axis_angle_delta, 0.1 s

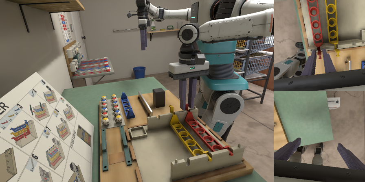R 430 -95 247, 0 0 -100, 0 -100 0, 128. L 229 430 94, -1 0 -100, 94 35 -1, 22. Base. Camera 323 987 396, 15 -91 -39, -99 -13 -7

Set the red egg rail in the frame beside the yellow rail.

right position: 0.0 0.0 0.0
left position: 0.0 0.0 0.0; rotation: -0.46 -0.29 0.84 0.1
base: 0.0 0.0 0.0
